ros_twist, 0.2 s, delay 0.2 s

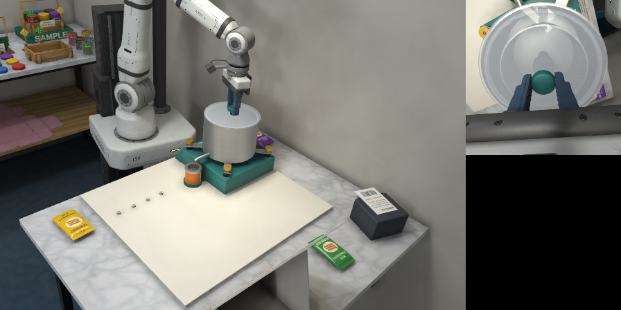R 383 212 239, -1 0 -100, -99 12 1, 31. Base. Camera 1428 -464 872, -70 46 -55, 50 86 9

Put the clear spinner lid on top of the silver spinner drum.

twist: {linear: {x: 0.000, y: 0.000, z: 0.000}, angular: {x: 0.00, y: 0.00, z: 0.00}}
gripper: {position: 0.070}
cmd_vel: {linear: {x: 0.000, y: 0.000}, angular: {z: 0.00}}
